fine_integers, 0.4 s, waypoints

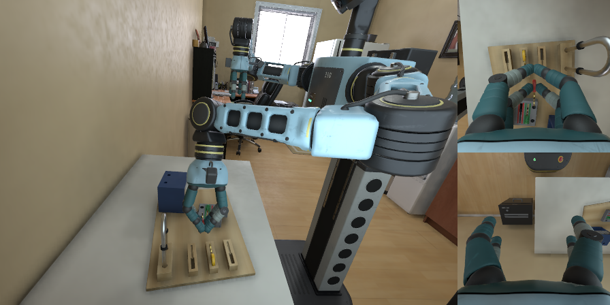R 391 -129 286, 0 0 -100, 0 100 0, 112, tips 19 -66 131, 19 66 131, -19 66 131, -19 -66 131. L 483 371 84, 1 35 -94, 100 7 4, 0, tips 19 6 130, 19 -6 130, -19 -7 131, -19 10 131. Base. Camera 478 715 394, -9 -92 -39, -99 5 9
39077,-12879,28642,19,-31399,33,11170,1857,-6587,13115,1857,6572,13120,-1857,6572,13120,-1857,-6571,13121,48263,37059,8376,-19545,-21174,-3903,0,1857,563,12970,1857,-579,12989,-1857,-715,13088,-1857,1005,13081,0,0,0

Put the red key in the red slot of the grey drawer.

39046,-12918,28645,19,-31405,7,11170,1857,-6583,13117,1857,6567,13123,-1857,6567,13123,-1857,-6567,13123,47184,30422,8144,-19882,-19205,-3043,0,1857,-62,12665,1857,356,12557,-1857,545,12484,-1857,-239,12546,-15,13,1
